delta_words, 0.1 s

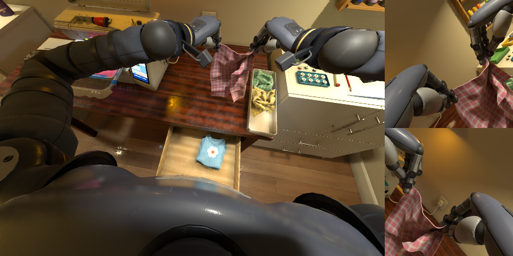R 199 275 400, -18 86 48, -31 -52 80, 0, tips 14 49 123, 23 54 127, 4 45 124, -12 47 121, -27 49 109. L 75 280 415, 40 83 39, -54 55 -64, 0, tips 12 -56 121, 22 -48 125, 2 -48 126, -12 -47 122, -28 -49 110. Base. Camera 803, 0 91 42, 100 0 0

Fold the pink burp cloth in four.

R down 1 near 1 ccw 2t506532481i496477489m501492496r500500500 L left 2 up 5 away 1 cw 2 tipleft 3t507474484i497521489m503512493r500500500l500500500 B500500500
